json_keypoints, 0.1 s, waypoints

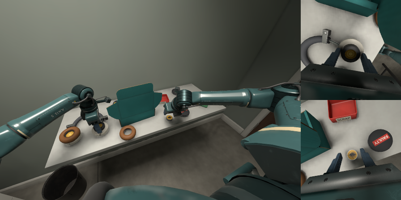R 474 -319 59, 49 -10 -86, -21 -98 0, 56. L 543 80 50, -1 0 -100, -100 -5 1, 64. Base. Head -23 38. Camera 109 -34 499, 73 -31 -61, -39 -92 0
{"right": {"points": [414.4, -306.6, 162.3, 481.4, -281.7, 58.7, 465.8, -356.1, 58.6]}, "left": {"points": [543.4, 80.6, 170.5, 500.7, 78.1, 50.7, 584.6, 82.0, 50.2]}, "base": [0.0, 0.0, 0.000], "head": [-0.402, 0.660]}

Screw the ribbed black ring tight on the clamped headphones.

{"right": {"points": [413.8, -306.6, 162.5, 481.1, -282.1, 59.0, 465.3, -356.5, 59.1]}, "left": {"points": [543.2, 80.6, 170.5, 500.0, 78.1, 50.7, 585.0, 82.2, 50.3]}, "base": [0.5, 0.0, 0.001], "head": [-0.399, 0.660]}
